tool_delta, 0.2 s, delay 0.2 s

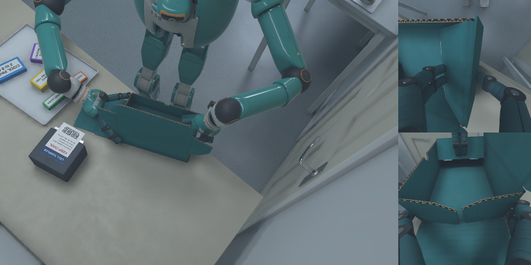R -65 1085 542, 83 50 -22, -26 -1 -97, 126, tips 0 -90 136, 12 79 143, -12 78 145. L 152 1067 490, -30 95 8, 92 31 -25, 50, tips 0 28 146, 12 -39 146, -12 -39 147. Base. Camera 1963, 15 89 42, 99 -17 0

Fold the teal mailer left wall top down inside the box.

R498500502501500500499t500518509i500480507m500482506 L500505516459500499476t500493498i500508500m500508499 B500500500
